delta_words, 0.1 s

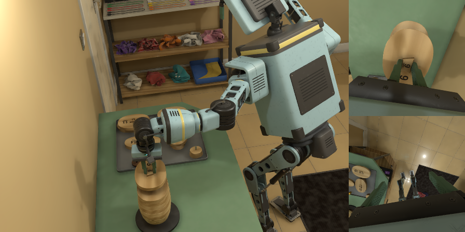R 236 933 2087, 0 100 0, 79 0 61, 110. L -184 1128 1117, 0 100 0, -100 0 -3, 25. Base. Camera 1395, -5 61 79, 100 8 0

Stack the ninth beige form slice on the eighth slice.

R right 0 L right 3 down 13 near 23 ccw 1 close 25
